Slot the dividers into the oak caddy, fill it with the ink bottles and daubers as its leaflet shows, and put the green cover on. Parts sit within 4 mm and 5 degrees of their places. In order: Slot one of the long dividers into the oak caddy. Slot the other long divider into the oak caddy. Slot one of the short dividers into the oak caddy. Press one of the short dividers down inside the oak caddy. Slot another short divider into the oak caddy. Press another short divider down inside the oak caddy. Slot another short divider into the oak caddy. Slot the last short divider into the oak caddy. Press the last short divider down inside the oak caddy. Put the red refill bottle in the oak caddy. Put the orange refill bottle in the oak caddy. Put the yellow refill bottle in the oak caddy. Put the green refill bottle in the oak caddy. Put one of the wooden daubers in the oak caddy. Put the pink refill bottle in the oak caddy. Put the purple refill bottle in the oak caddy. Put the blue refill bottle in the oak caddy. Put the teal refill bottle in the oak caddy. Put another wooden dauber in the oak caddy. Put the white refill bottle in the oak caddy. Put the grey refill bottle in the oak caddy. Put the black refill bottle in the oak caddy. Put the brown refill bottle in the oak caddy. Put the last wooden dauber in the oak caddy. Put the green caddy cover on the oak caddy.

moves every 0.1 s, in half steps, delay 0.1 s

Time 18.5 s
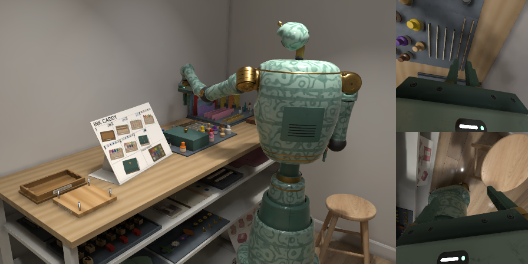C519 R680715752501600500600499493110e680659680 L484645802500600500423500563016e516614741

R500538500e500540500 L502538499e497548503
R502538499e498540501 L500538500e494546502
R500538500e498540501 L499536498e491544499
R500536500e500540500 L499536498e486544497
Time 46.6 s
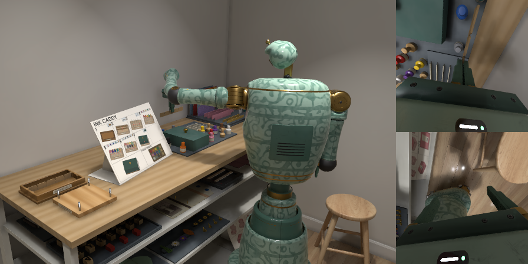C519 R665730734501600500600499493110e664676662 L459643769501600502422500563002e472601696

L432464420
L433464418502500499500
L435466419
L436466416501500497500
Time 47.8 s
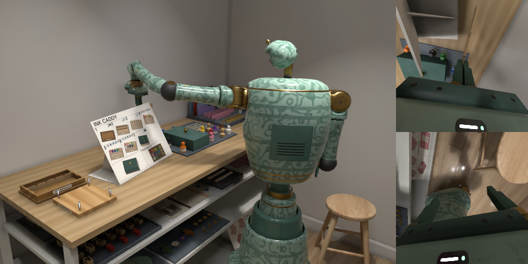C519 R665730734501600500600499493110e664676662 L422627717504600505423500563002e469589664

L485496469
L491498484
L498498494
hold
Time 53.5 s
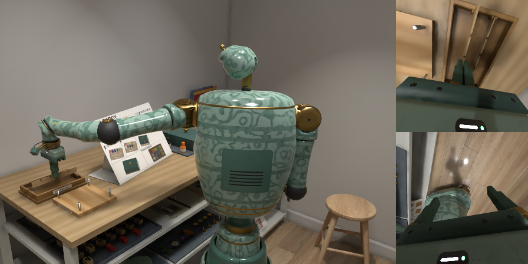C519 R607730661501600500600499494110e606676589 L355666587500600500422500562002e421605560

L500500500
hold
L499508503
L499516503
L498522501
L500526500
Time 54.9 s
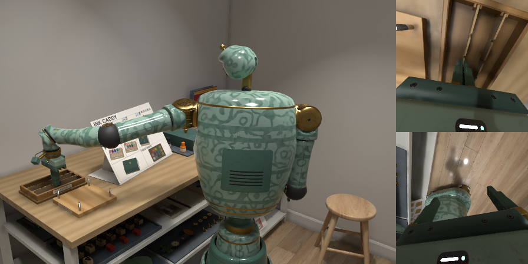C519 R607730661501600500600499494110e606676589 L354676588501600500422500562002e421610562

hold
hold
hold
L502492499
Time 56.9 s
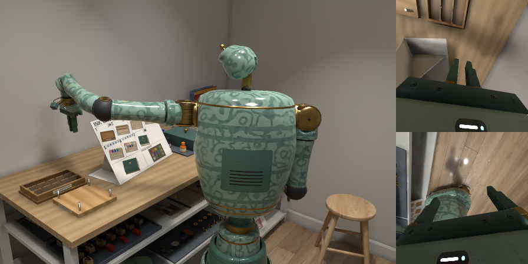C519 R607730662501600500600499494110e606676589 L364630640503600504425500566017e411590587

L541484593
L537488582498504501500
L530490566
L522492547
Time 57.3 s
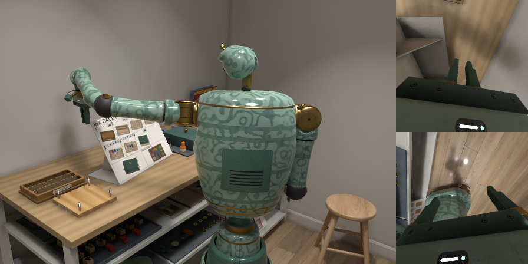C519 R607730662501600500600499494110e606676589 L371628656503600503427500568017e410591596

L512496530
L507498517
hold
hold
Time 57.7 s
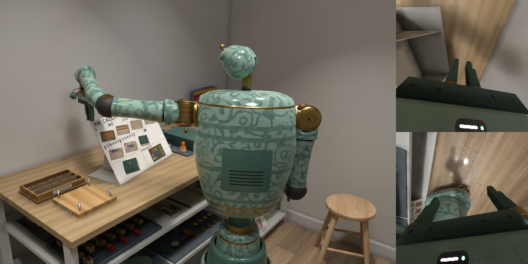C519 R607730662501600500600499494110e606676589 L373627662503600503427500568017e410592602

hold
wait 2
B502499500
B505496500
B509494500
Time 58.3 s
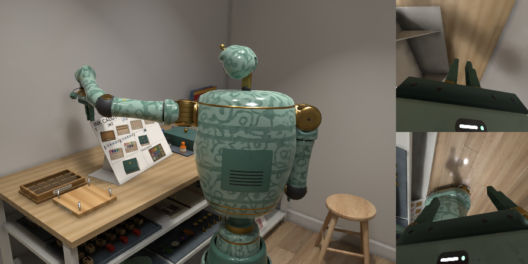C519 R608730662501600500600499494110e607676590 L374627663503600503427500568017e411592603

B513491500
B516488500
B519486500
B523485500
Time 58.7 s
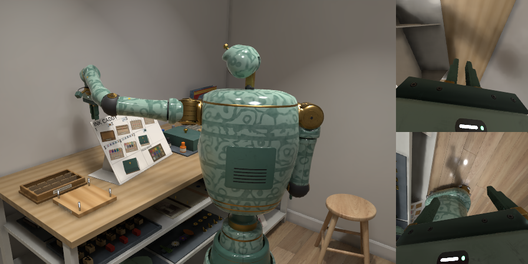C519 R613730669501600500600499494110e612676597 L379627669503600503427500568017e416592610

B526483500
B528480500
B530478500
B532477500
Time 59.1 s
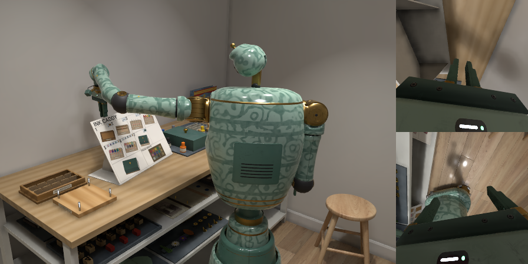C519 R622730680501600500600499494110e621676608 L388627681503600503427500568017e425592621

B533477500
B534477500
B534476500
B534476500
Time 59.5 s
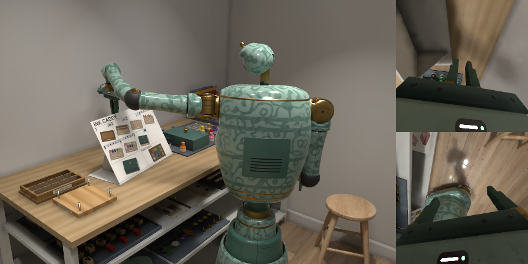C519 R631730692501600500600499494110e629676619 L398627693503600503427500568017e433592631

B534476499
B533477499
B532478500
B530479500
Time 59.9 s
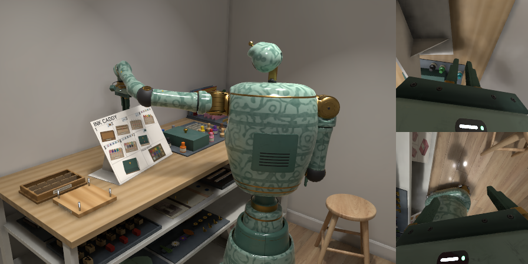C519 R644730708501600500600499494110e643676636 L410627709503600503427500568017e447592649

B528480500
B526482500
B522485500
B519487500
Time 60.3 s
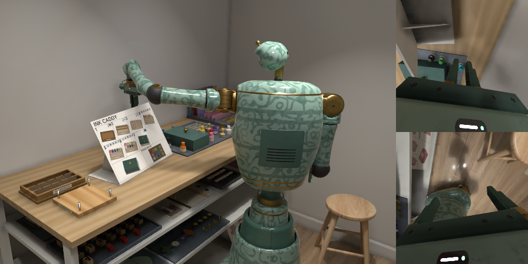C519 R651731717501600500600499494110e649676644 L418627718503600503427500568017e453592657

B516489500
B513491500
B509494500
B505496500
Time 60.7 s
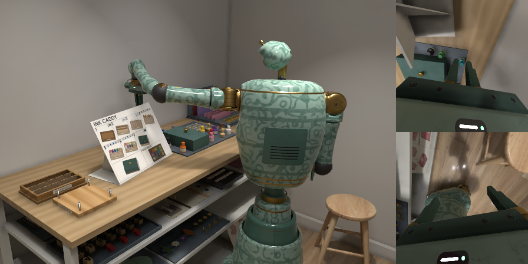C519 R656730724501600500600499494110e655676651 L423627725503600503427500568017e459592664

hold
hold
hold
hold
hold
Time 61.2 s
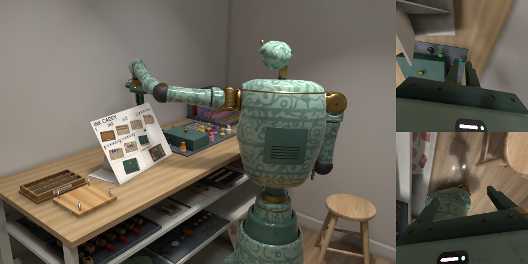C519 R657730724501600500600499494110e656676652 L423627725503600503427500568017e460592665

L507502506
L515508515
L529516529
L544522542500498500500
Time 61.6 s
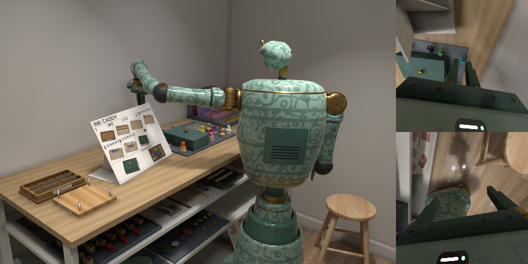C519 R657730724501600500600499494110e656676652 L426629728503600503427500568017e460593666

L556530557
L565536568498498501500
L569538571
L569538571500498500500
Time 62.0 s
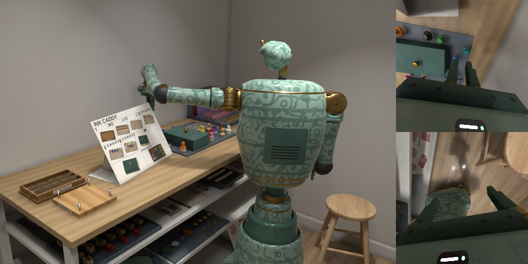C519 R657730724501600500600499494110e656676652 L440637742502600502426500567017e460596674

L569538571500498500500
L569536571501498502500
L569538571501498502500
L569538571500498500500
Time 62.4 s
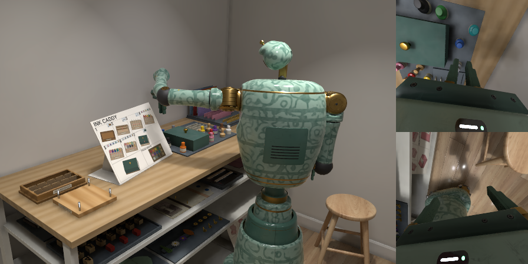C519 R657730724501600500600499494110e656676652 L454645758502600502425500566017e463602686

L570538573500498500500
L570538573500498500500
L569536571501498502500
L569536571501498502500
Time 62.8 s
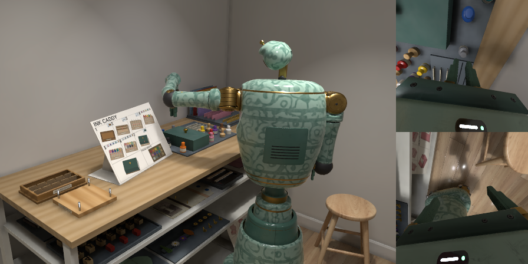C519 R657730724501600500600499494110e656676652 L468653771502600501424501565017e468607697

L569536571
L568538569500498500500
L565536566501498502500
L559534562501498502500
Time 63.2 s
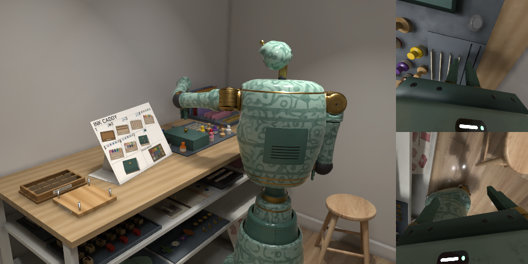C519 R657730724501600500600499494110e656676652 L484662788501600500423501563017e483613716

L550530551
L535526537501498502500
L520520522
L509516511
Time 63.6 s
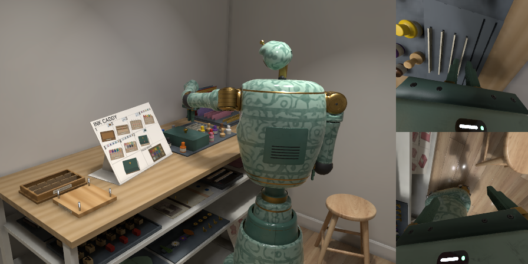C519 R657730724501600500600499494110e656676652 L492668797500600499422501562017e492614724

hold
L500502500
hold
hold
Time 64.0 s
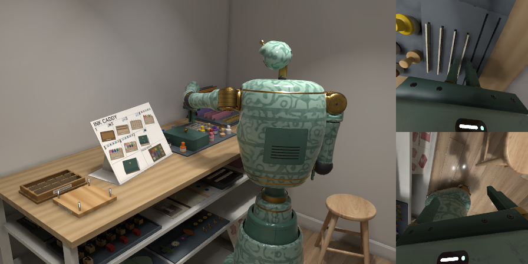C519 R657730724501600500600499494110e656676652 L493669797500600500422500562017e494615725

L500506500
L502514499
L502524499
L500530500500502500500
L500526500
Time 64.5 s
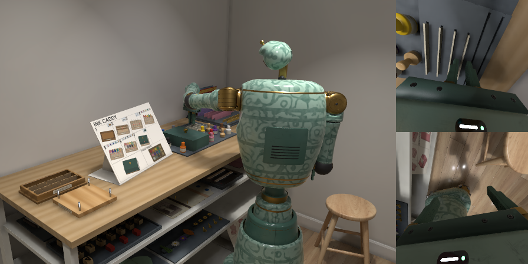C519 R657730724501600500600499494110e656676652 L493673797500600500422500562017e495616725

L500516500
hold
hold
L499498498500500500483
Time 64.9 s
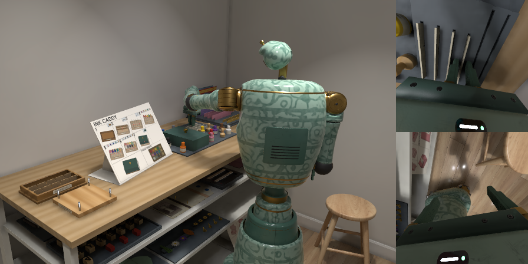C519 R657730724501600500600499494110e656676652 L493677798500600500422500563017e496618726

hold
hold
L502500499
L502498499
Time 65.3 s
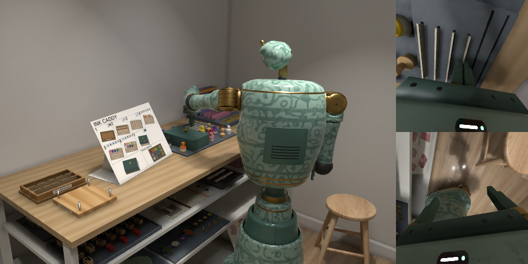C519 R657730724501600500600499494110e656676652 L493677797500600500422500563002e496618725

L500490500
L499478498e491484499
L498462496
L492448490500498500500
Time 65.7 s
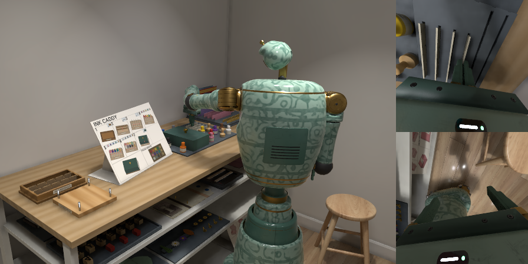C519 R657730724501600500600499494110e656676652 L493674797500600500422500563002e494615725

L477440475499492498500
L459436454500488500500
L446440438498486501500
L438448430497482499500
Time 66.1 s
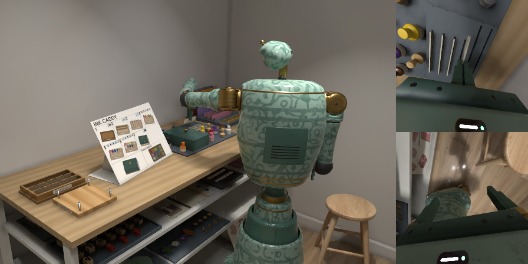C519 R657730724501600500600499494110e656676652 L487661791500600501418499558002e483611717

L433452428497480499500
L432456426497480499500
L432458425498480501500
L432460425498480501500
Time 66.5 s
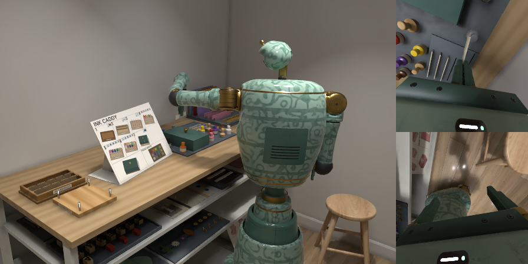C519 R657730724501600500600499494110e656676652 L473651776499600500411500546002e471606702

L430460425497480499500
L430460425497480499500
L430460427498480501500
L432460425498480501500
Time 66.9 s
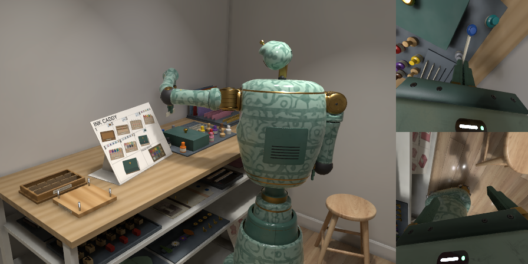C519 R657730724501600500600499494110e656676652 L458642760499600499405500532002e464600688

L432462425500478500500
L432464425500478500500
L433466422500478500500
L434468421502476499500
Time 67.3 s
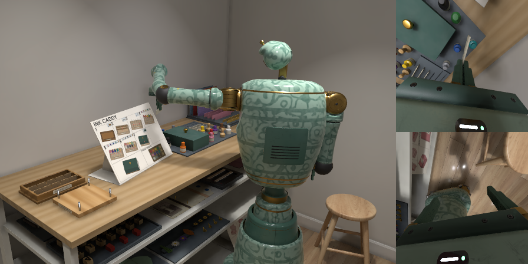C519 R657730724501600500600499494110e656676652 L443635744500600499401500517002e461596675

L434470421504476498500
L436474420504476500500
L442478424504476500500
L450482432504478500500
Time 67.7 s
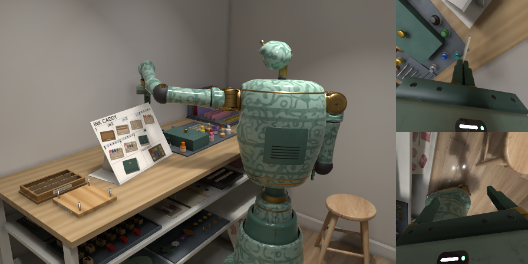C519 R657730724501600500600499494110e656676652 L429629727500600502400500499002e460592662

L460486445504482500500e502494462
L469488457503484501500e501502476
L479492472501490502500
L489496483500494500500
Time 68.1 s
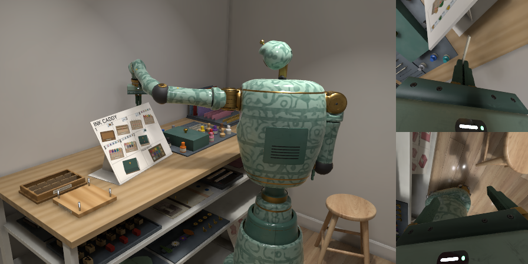C519 R657730724501600500600499494110e656676652 L422626717500600505401500487002e460591656

L494498492
hold
L500498500
hold
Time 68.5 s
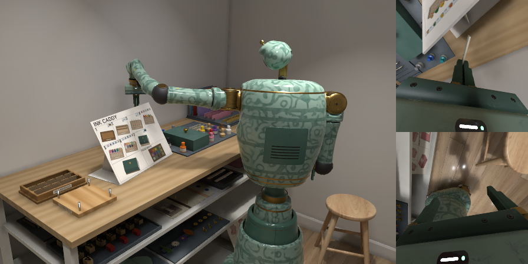C519 R657730724501600500600499494110e656676652 L420625715499600505401500484002e460591655

hold
B498502500
B493505500
B488508500
B484511500
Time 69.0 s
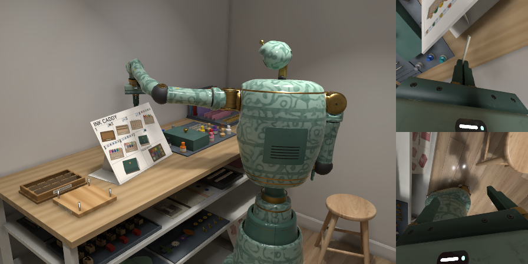C519 R655731722501600500600499494110e654676650 L419625713499600505401500484002e458591653

B480514500
B476517500
B472521500
B469523500
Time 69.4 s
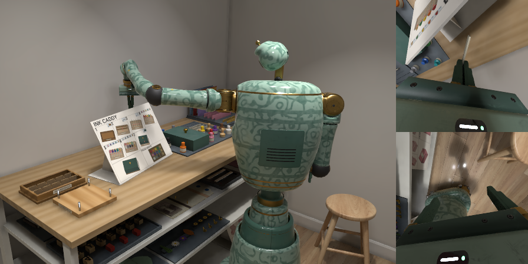C519 R649731715501600500600499494110e649676643 L413625706499600505401500484002e453591646

B465524500
B463526500
B463527500
B462527500
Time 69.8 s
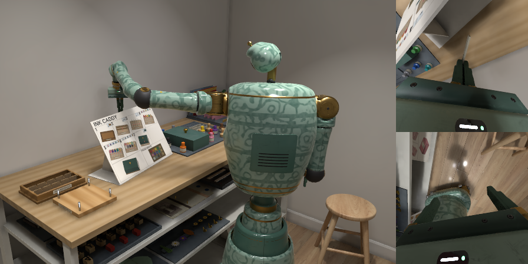C519 R637730699501600500600499494110e634676625 L400625689499600505401500484002e438591628

B461527500
B462527500
B464526500
B465525500
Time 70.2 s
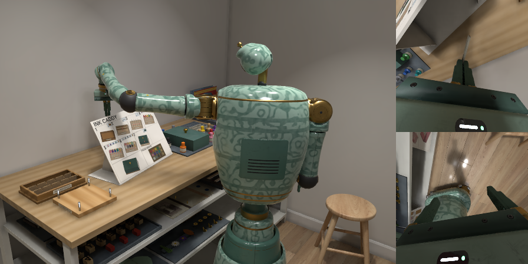C519 R624730683501600500600499494110e622676610 L387625674499600505401500484002e426591613

B467524500
B470522500
B474519500
B478516500
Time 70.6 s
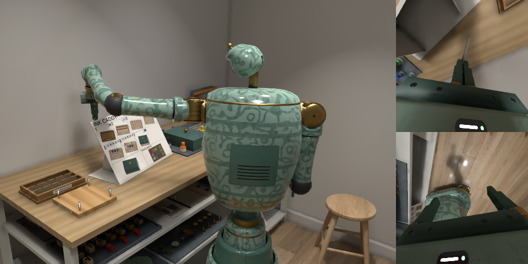C519 R613730670501600500600499494110e611676597 L376625660500600505401500484002e416591600

B481513500
B486510500
B491506500
B496503500
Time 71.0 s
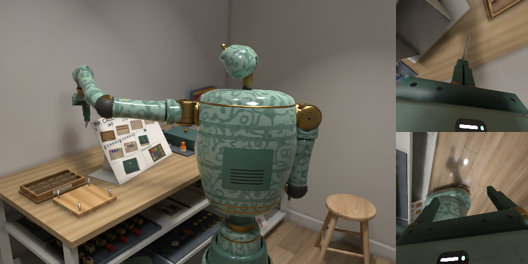C519 R608730664501600500600499494110e607676592 L371625654500600505401500484002e411591595

hold
hold
hold
hold
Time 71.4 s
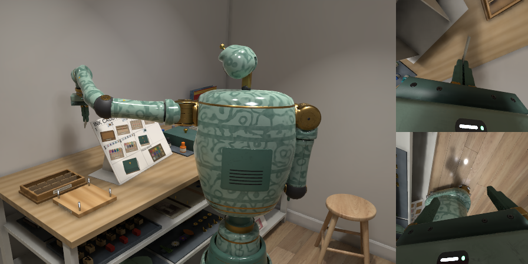C519 R607730663501600500600499494110e606676591 L370625653499600505401500484002e411591594

L499500492500496500500
L498504479500492500500
L495506461500486500500
L490510446500480500500
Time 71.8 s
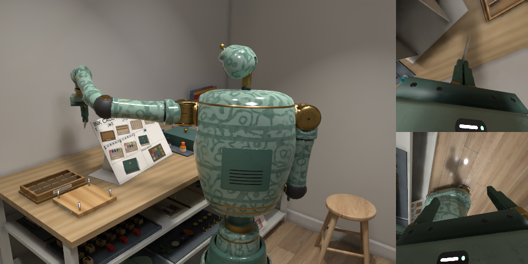C519 R607730663501600500600499494110e606676591 L370626650499600505402500480002e411590590

L483514429500472500500
L478522416499468498500e513500443
L474532411497464499500e514506446
L473544414497464499500e513508453
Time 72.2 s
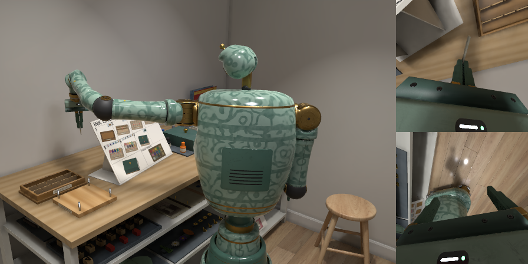C519 R607730663501600500600499494110e607676591 L366630635499600504409500459002e414590578

L471554415497464499500e513512458
L471558417497466499500e514516462
L481564419497466497500e515520463
L492570425497466497500
